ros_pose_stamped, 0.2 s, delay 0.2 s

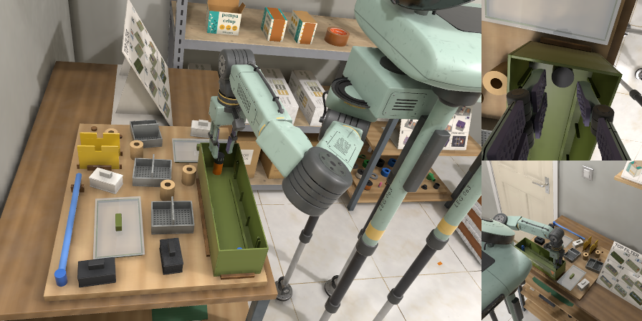R 518 -63 122, 0 -1 -100, -99 -17 0, 32. Base. Camera 730 754 779, -24 -74 -63, -97 18 16
pose: {position: {x: 0.5182, y: -0.0633, z: 0.1221}, orientation: {x: 0.765, y: -0.644, z: 0.003, w: 0.001}}
gripper: {position: 0.0319}
base: {forward: 0.0000, left: 0.0000, turn_left: 0.000}

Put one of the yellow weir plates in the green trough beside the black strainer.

pose: {position: {x: 0.5512, y: -0.0664, z: 0.1858}, orientation: {x: 0.822, y: -0.569, z: 0.001, w: 0.002}}
base: {forward: -0.0002, left: 0.0002, turn_left: 0.000}
